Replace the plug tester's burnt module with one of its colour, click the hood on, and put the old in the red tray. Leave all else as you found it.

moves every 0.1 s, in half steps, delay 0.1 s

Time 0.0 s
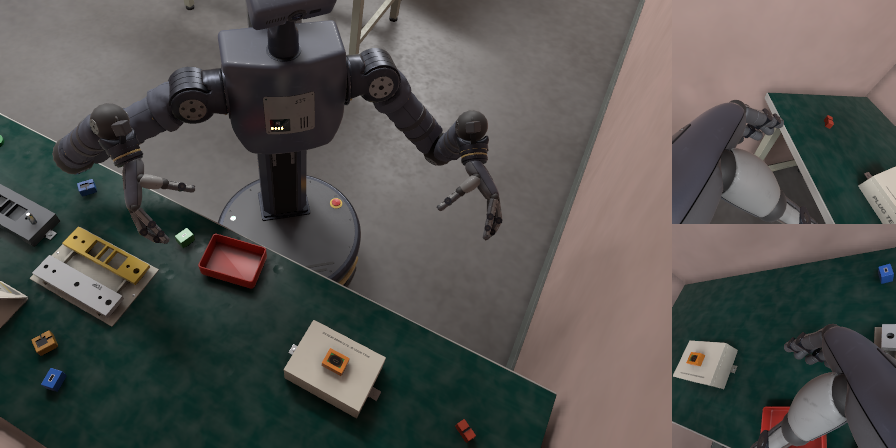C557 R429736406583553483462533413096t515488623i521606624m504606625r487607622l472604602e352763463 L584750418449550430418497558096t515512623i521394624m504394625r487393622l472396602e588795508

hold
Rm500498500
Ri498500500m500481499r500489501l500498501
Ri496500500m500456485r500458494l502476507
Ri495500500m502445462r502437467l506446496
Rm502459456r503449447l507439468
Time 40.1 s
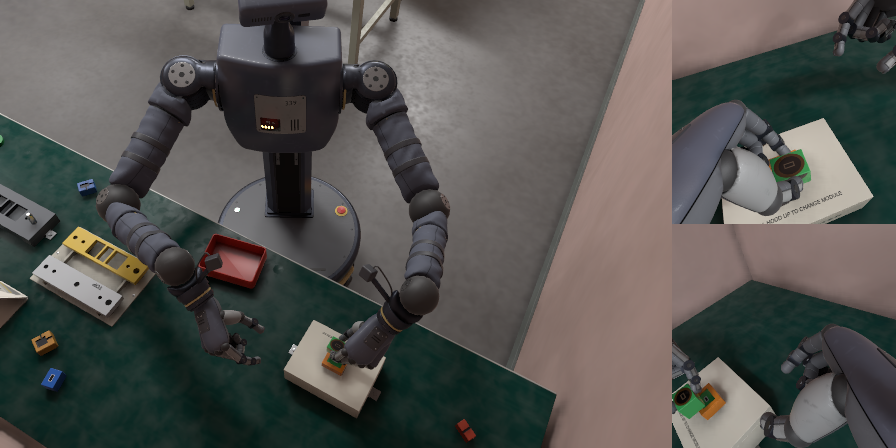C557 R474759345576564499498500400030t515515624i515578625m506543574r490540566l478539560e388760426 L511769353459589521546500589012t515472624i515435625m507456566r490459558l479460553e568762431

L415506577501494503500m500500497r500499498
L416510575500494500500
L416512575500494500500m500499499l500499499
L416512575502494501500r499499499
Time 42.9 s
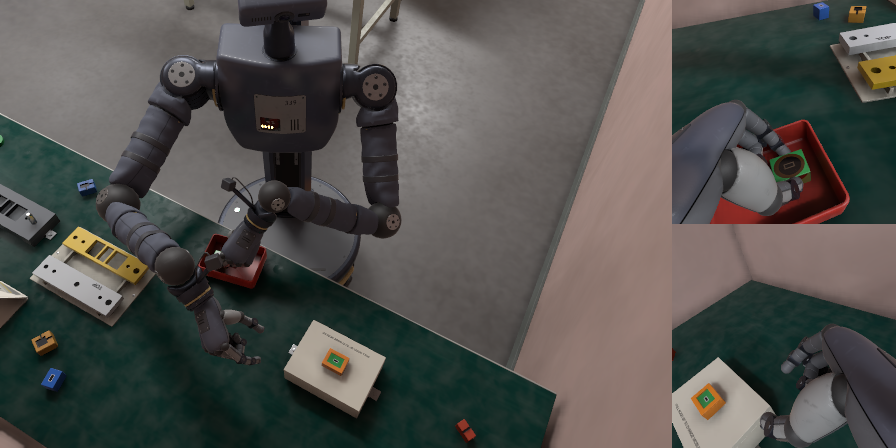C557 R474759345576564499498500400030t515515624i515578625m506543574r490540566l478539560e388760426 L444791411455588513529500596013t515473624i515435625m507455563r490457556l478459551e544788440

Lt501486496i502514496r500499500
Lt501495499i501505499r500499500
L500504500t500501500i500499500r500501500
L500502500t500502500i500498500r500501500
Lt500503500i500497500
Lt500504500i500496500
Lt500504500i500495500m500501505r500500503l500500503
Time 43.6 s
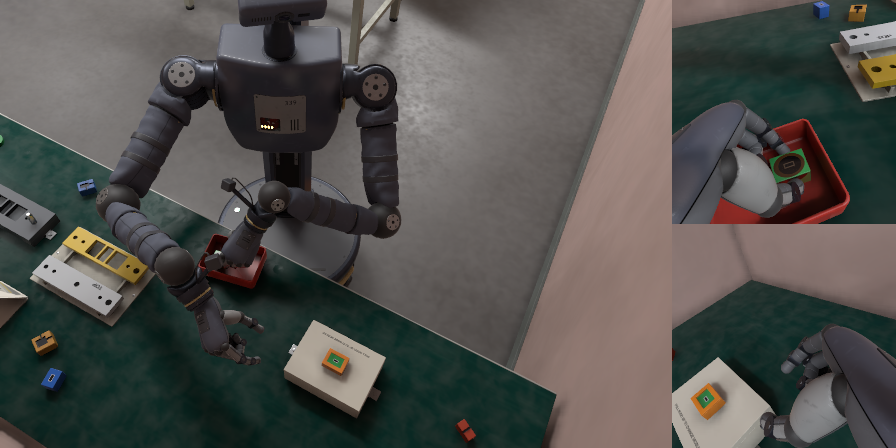C557 R474759345576564499498500400030t515515624i515578625m506543574r490540566l478539560e388760426 L444792411455588514529500596017t515476624i515432625m507455563r490458556l478459551e544788441

Lm500500506r500501504l500501503
L500496500t500501500m500500506r500501507l501502506
L500482500m500500506l500501503
L500464500r500501504l500500503
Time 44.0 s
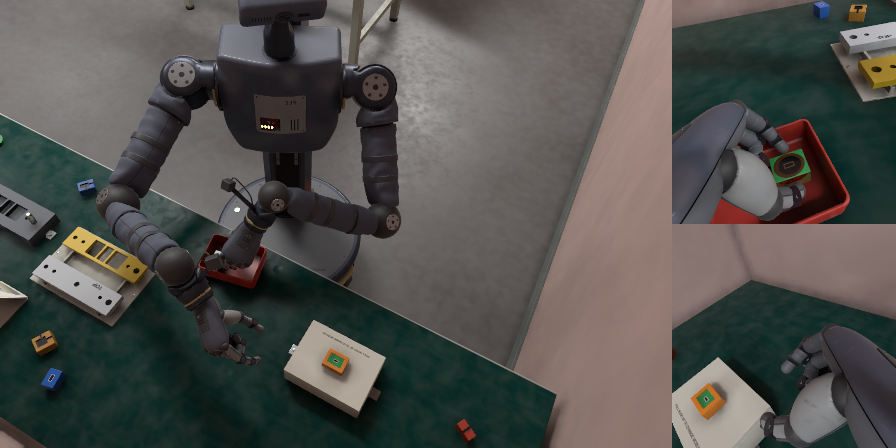C557 R474759345576564499498500400030t515515624i515578625m506543574r490540566l478539560e388760426 L444791411455588514529500596022t515479624i515428625m507455569r490459562l478460556e543788440

L501444503m499501504r500500502l500500502
L504428506r500500502
L513420515e495456464
L524424525r500500501l501500501e516438457
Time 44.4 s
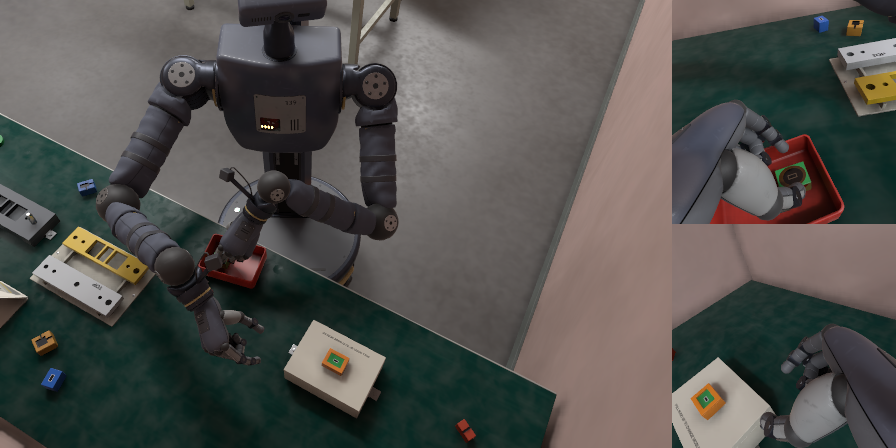C557 R474759345576564499498500400030t515515624i515578625m506543574r490540566l478539560e388760426 L445778412455588513529500596022t515479624i515427625m506457574r490460565l478460558e540781434

L536440532e537432460
L538456536e546436469
L535468534l500501501e543446479
L528476529e530466488
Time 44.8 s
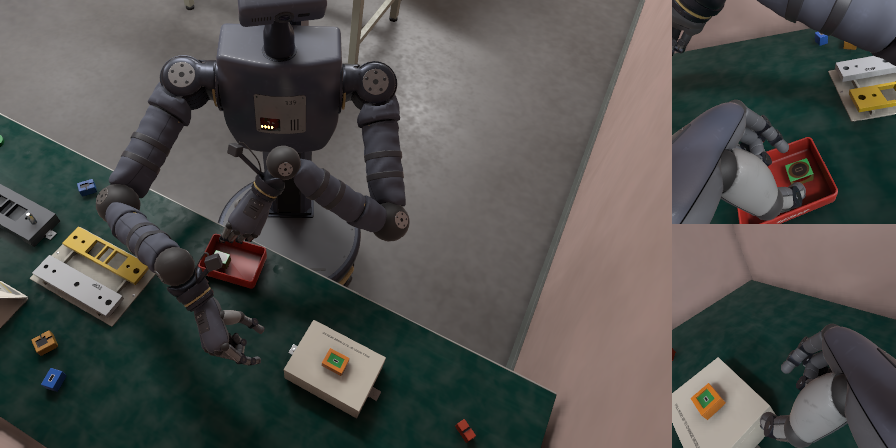C557 R474759345576564499498500400030t515515624i515578625m506543574r490540566l478539560e388760426 L452766419455588513529501596022t515479624i515427625m506457574r490460566l479460559e549768427

L516486517
hold
hold
hold
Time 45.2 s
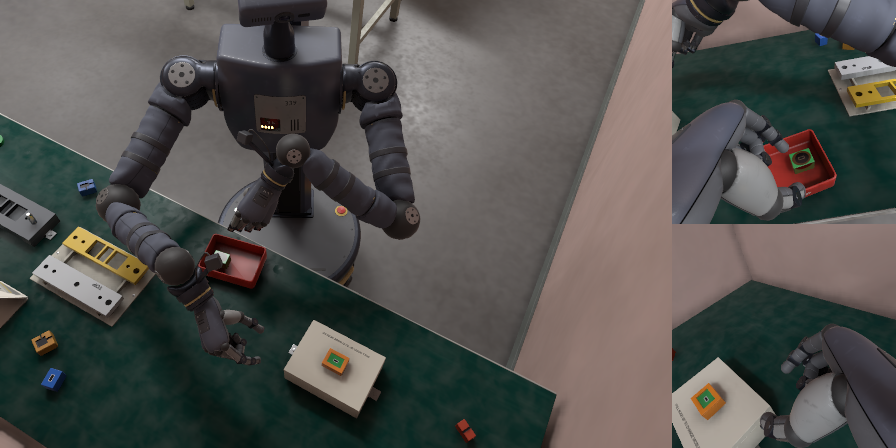C557 R474759345576564499498500400030t515515624i515578625m506543574r490540566l478539560e388760426 L455764422455588513529500596022t515479624i515427625m506457574r490460566l478461560e551766427

hold
hold
hold
hold
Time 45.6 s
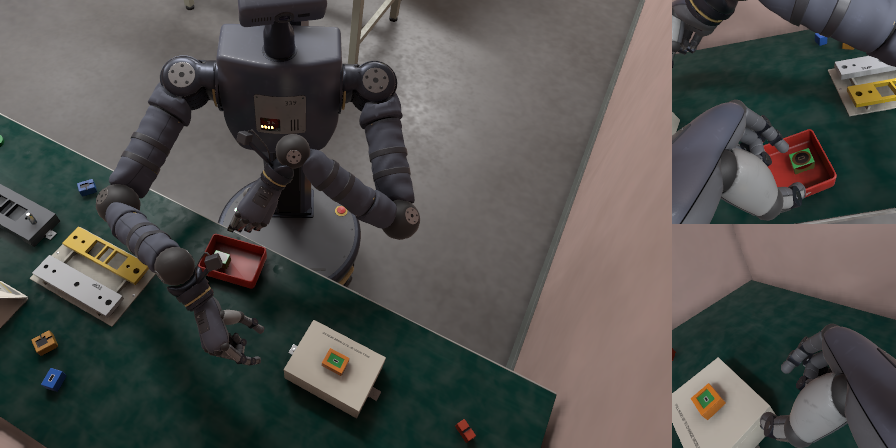C557 R474759345576564499498500400030t515515624i515578625m506543574r490540566l478539560e388760426 L455764422455588514529500596022t515479624i515427625m506457574r490460566l478461560e551766427

hold
hold
hold
hold
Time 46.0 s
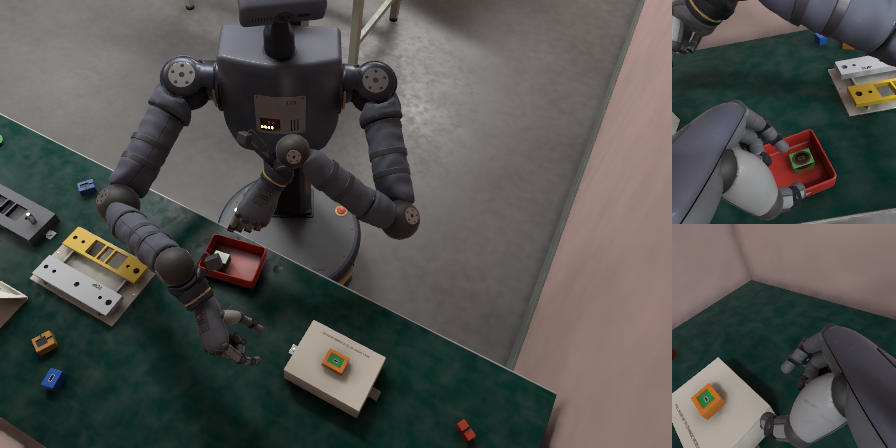C557 R474759345576564499498500400030t515515624i515578625m506543574r490540566l478539560e388760426 L455764422455588514529500596022t515479624i515427625m506457574r490460566l478461560e551766427

done
